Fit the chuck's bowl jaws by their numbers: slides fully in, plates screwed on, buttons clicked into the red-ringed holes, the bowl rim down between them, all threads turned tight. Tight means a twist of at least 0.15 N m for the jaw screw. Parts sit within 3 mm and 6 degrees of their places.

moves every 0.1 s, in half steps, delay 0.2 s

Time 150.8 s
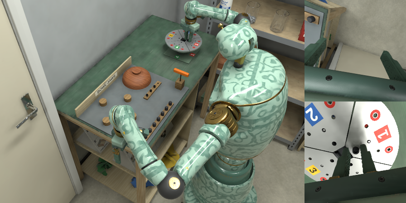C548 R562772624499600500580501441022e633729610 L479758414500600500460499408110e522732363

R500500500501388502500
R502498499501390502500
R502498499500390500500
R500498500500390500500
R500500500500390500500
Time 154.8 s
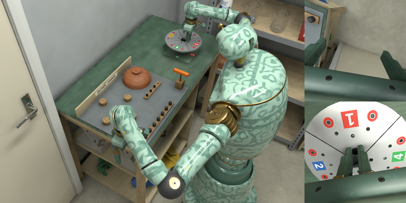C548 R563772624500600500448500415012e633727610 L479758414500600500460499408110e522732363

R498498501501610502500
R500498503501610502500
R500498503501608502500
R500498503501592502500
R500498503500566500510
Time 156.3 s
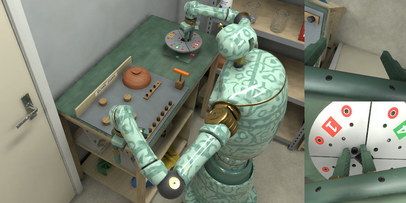C548 R562772624499600500419499442022e633727610 L479758414500600500460499408110e522732363

R501500502502388499500
R502500499500390500500
R502500499500390500500e500500500
R502498499500390500500
R500498500500390500500
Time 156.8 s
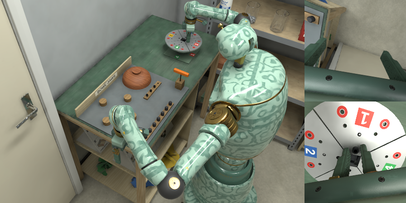C548 R563772624499600500504500400022e633728610 L479758414500600500460499408110e522732363

R500500500500388500500
R500500500500388500500
R502498499500390500500
R502498499500390500500
R500500500501390502500
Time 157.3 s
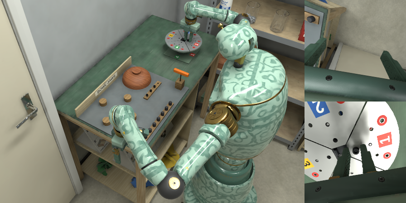C548 R562772624499600500586500449022e633729610 L479758414500600500460499408110e522732363

R500500500501390502500
R502500499500388500500
R502498499502388499500e500500500
R500500500500390500500
R500498500500390500500
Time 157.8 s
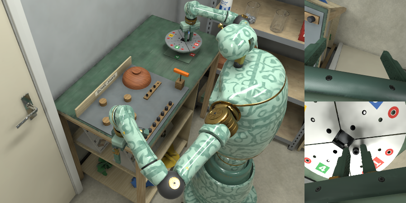C548 R562772624499600500590501544022e632731610 L479758414500600500460499408110e522732363

R502500499500390500500
R502498499501388502500
R500500500500392500500
R500500500500410500500
R500500500500432500500
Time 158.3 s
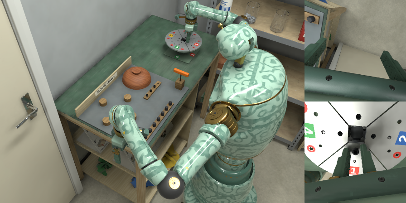C548 R563772624499600500502500600022e632733609 L479758414500600500460499408110e522732363

R502498499500462500500
R502498499500486500500
hold
hold
R501500502500524500479
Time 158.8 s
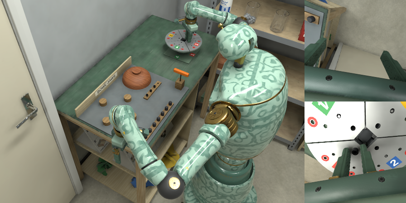C548 R562772624499600500461500592022e632734609 L479758414500600500460499408110e522732363

R501498502500552500500
R500498500500580500500
R500498500500600500500
R500498500500608500500
R500498500500610500500
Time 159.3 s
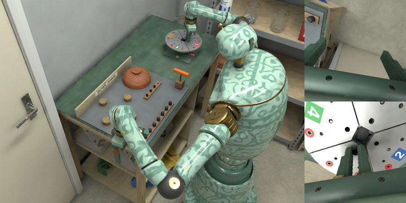C548 R562772624500600500493500600012e632733609 L479758414500600500460499408110e522732363

R502498499500612500500
R502498499500612500500
R502498499500610500500
R502498499500610500500
R502498499500610500500
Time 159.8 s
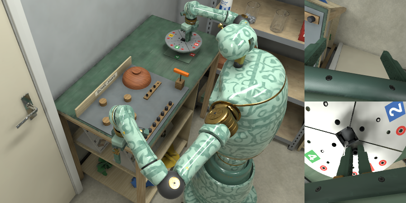C548 R563772625499600500580501561012e632730610 L479758414500600499460499408110e522732363

R499498498500610500500
R499498498500610500500
R499498498500612500500
R500498500498612501500
R500498500498610501500
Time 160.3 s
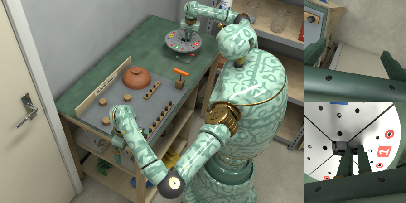C548 R563772624499600501591501458012e633729610 L479758414500600500460499408110e522732363

R500498500500610500500
R499498498500610500500
R499498498500612500500
R498498501498612501500
R498498501498610501500
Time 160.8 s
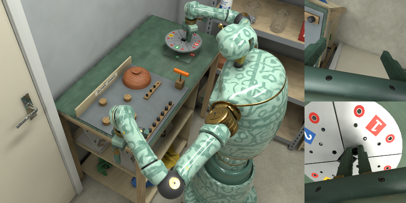C548 R563773624500600501514501401012e633727610 L479758414500600500460499408110e522732363

R498498501500610500500
R498498501501610502500
R498496501501612502500
R498496501501612502500
R498498501501610502500
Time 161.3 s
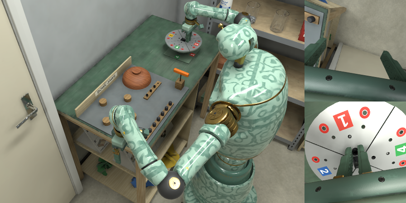C548 R563773624500600500425500434012e633727610 L479758414500600500460499408110e522732363

R498496501501610502500
R500496503500608500500
R500496503500592500500
R500496503501566502510
R500496500501514502500
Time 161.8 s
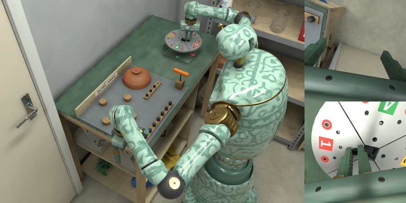C548 R563773624500600499403500525012e633726610 L479758414500600500460499408110e522732363

R500498500501464502500
R500500500500424500500
R501500502500402500500
R502498499500390500500
R502500499502388499500
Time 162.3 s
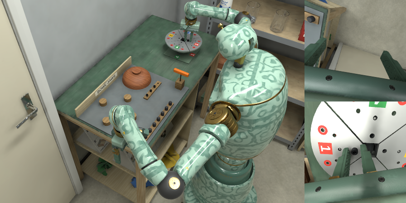C548 R562772624499600500400499507022e633726610 L479758414500600500460499408110e522732363

R500500500502390499500
R500500500500390500500
R502498499500390500500
R502498499500390500500
R500500500500388500500
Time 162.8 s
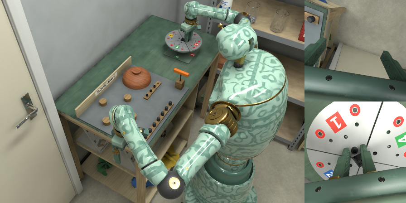C548 R562772624499600500432500427022e633727610 L479759414500600500460499408110e522732363

R501500502500388500500
R501500502500390500500
R502500499500390500500
R500498497500390500500e500500500
R500498500503388500500
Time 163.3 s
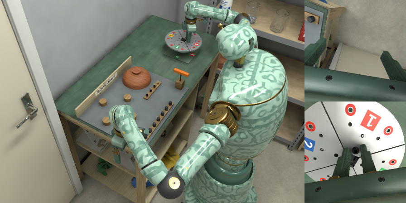C548 R563772625499600500524500403022e633728610 L479758414500600500460499408110e522732363

R500498500501388502500
R502500499500390500500
R502500499500390500500
R500500500502390499500
R500498500500390500500
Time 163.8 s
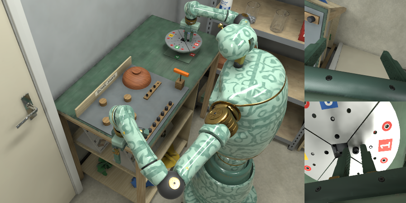C548 R562772624499600500594501467022e633729610 L479758414500600500460499408110e522732363

R500498500500390500500
R503500500500388500500
R502500499500388500500
R502500499500390500500
R500498500501390502500
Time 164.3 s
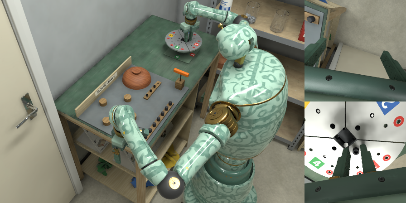C548 R562772624500600500579500561022e632731610 L479758414500600500460499408110e522732363

R500498500501390502500e500502500
R500500500500392500500
R500500500500410500500
R502500499500432500500
R503498500500462500500
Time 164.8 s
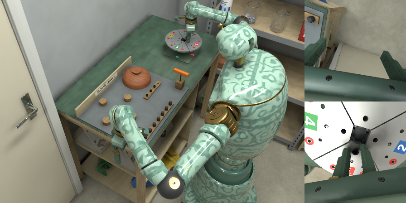C548 R562772624499600500484500599022e632733609 L479758414500600500460499408110e522732363

R502498499500486500500
R500498500500498500500
hold
R500500500500504500479
R502500499500524500500
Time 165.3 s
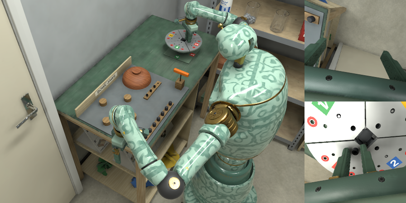C548 R562772624499600500461500592022e632734609 L479758414500600500460499408110e522732363

R500500500500550500500
R500500500500578500500
R502500499500600500500
R502500499500608500500
R502500499500610500500
